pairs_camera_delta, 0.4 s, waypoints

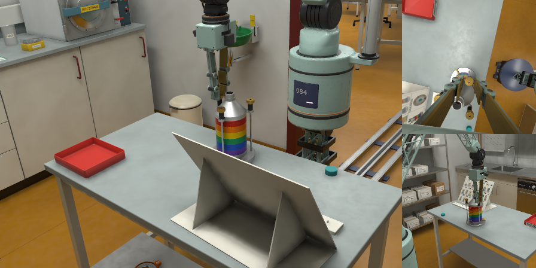R 64 -149 1497, 6 90 44, 62 -38 69, 34. Base. Camera 756, -6 -90 -44

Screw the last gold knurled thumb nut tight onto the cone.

position x=+0 y=+0 z=+0 rotation rx=-2.5 ry=-34.3 rz=-16.7 | base forward=+0 left=+0 turn_left=+0.0
